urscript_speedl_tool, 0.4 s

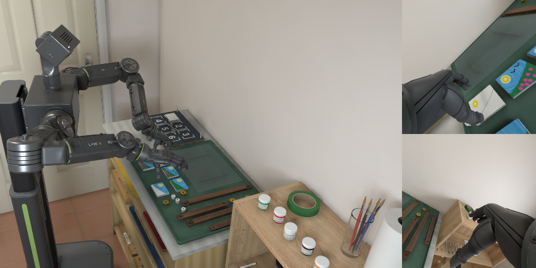R -52 843 1126, 42 91 5, 90 -42 10, 81, tips 13 -10 103, 18 89 104, 3 90 105, -11 90 102, -24 88 86. L -122 1097 1621, 0 100 1, -89 0 -45, 60, tips 13 -3 105, 20 -76 106, 6 -75 106, -9 -33 55, -18 -33 50. Base. Camera 2000, 3 52 85, 100 -6 0

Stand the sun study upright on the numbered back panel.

speedl(in_tool([0.001, 0.000, -0.001, 0.00, 0.00, 0.00]), a=5) # right
rq_move(0) # right
set_thumb([0.000, 0.000, 0.000]) # right
set_index([0.000, 0.000, 0.000]) # right
set_middle([0.000, 0.000, 0.000]) # right
set_ring([0.000, 0.000, 0.000]) # right
set_little([0.000, 0.000, 0.000]) # right
speedl(in_tool([0.001, 0.001, 0.005, 0.00, 0.01, 0.00]), a=5) # left
rq_move(66) # left
set_thumb([0.000, 0.000, 0.000]) # left
set_index([0.000, 0.000, 0.000]) # left
set_middle([0.000, 0.000, 0.000]) # left
set_ring([0.000, 0.000, 0.000]) # left
set_little([0.000, 0.000, 0.000]) # left
set_base([0.000, 0.000, 0.000])
